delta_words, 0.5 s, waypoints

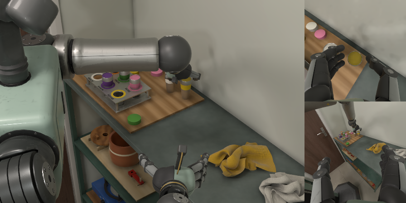R 32 805 882, 3 30 95, 99 13 -7, 126, tips 0 -75 145, 23 74 147, 0 74 147, -23 74 147. L 102 1010 1580, 28 70 66, 92 0 -39, 54, tips 0 37 145, 23 -35 146, 0 -35 146, -23 -35 146. Base. Camera 1122, -1 58 81, 100 2 0

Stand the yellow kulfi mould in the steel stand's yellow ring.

R away 1 L down 19 cw 1 close 8t500499500i500503500m500503500r500503500 B500500500
